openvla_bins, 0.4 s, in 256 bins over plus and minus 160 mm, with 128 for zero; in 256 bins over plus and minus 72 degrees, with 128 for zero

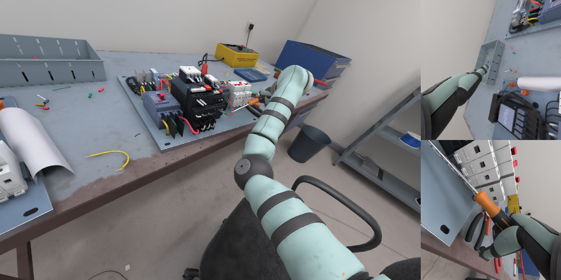R 224 -135 633, 19 54 82, -36 -74 57, 0, tips 13 24 104, 14 33 53, 4 37 57. L -377 -135 139, -45 76 48, 29 63 -72, 24, tips 47 -87 63, 22 -121 81, 4 -127 89. Base. Head -28 15. Camera 316, 24 -72 -65

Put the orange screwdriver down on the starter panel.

107 149 122 116 126 138 7 128 128 128 128 128 128 128 128 128 128 128 128 128 128 128 77 128 128 128 128 128 128 128 128 128 128 128 128 128 128
